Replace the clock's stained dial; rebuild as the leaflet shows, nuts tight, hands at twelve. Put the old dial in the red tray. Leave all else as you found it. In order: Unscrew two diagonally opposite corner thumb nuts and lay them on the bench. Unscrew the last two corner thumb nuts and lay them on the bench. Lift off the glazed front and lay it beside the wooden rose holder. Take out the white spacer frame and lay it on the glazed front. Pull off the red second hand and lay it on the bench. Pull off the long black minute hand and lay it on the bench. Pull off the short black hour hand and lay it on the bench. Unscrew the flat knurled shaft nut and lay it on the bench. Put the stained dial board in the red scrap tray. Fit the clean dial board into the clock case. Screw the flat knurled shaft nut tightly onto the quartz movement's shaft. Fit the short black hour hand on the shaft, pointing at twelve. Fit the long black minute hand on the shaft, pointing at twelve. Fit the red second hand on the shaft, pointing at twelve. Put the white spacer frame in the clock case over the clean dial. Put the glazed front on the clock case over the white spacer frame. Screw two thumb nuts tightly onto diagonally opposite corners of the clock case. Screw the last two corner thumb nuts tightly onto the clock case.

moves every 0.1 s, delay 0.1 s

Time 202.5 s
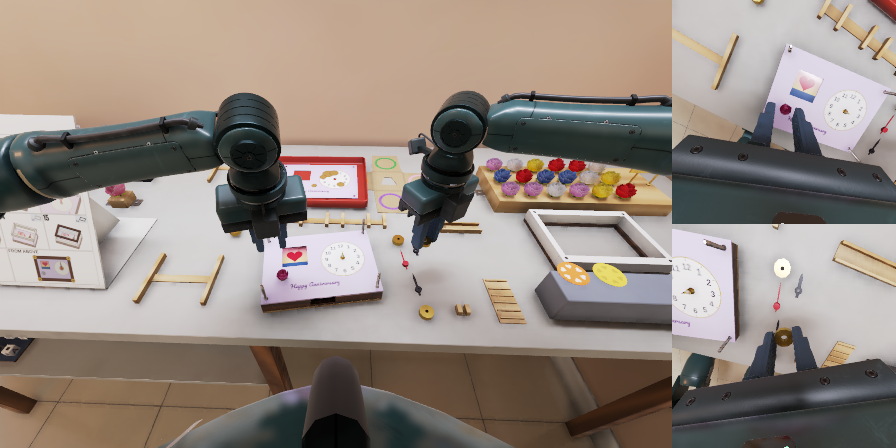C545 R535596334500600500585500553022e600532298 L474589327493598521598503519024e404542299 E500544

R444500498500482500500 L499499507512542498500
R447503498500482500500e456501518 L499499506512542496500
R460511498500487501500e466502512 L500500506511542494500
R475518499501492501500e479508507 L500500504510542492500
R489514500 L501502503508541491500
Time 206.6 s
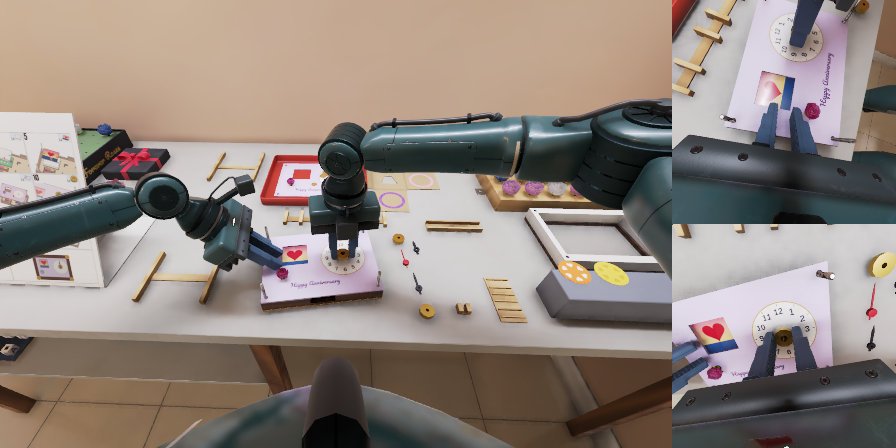C544 R502607335500600499599500512022e571537310 L475606332564576508512500401017e382557278 E500544

hold
R500501501
R500502501500504500500
R500502500500522500500
R500500500500542501500
R500500500500552501500
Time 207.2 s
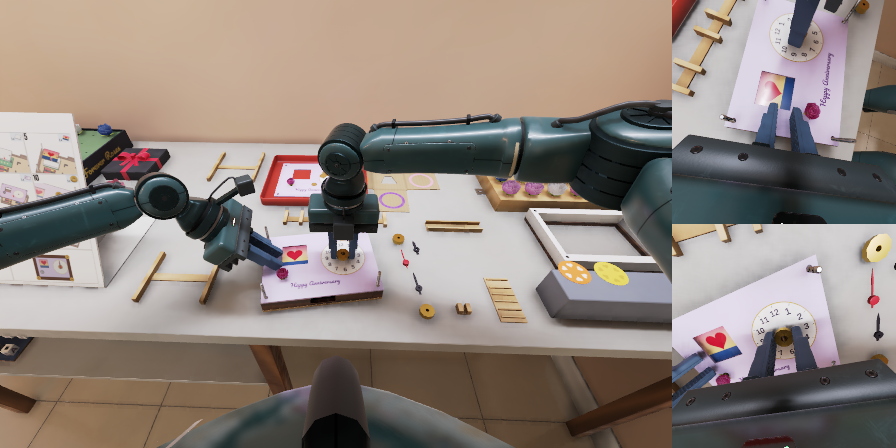C544 R502608335500600499598500481022e572538310 L475606332564576508512500401017e382557278 E500544

R500500501500554501500e500496500
R500501501500554500500
R500501501501554500500
R500500501501554501500
R500500501501554501500e500496500
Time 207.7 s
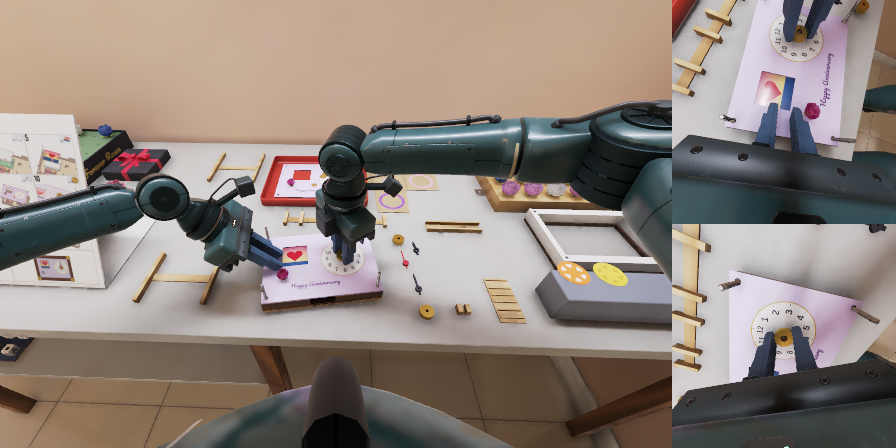C544 R502608335500600500537500407022e572538310 L475606332564576508512500401017e382557278 E500544

R500500501501554501500
R500500501501554500500
R500500501500554500500e499497500
R500500501500554500500
R500500501501554500500
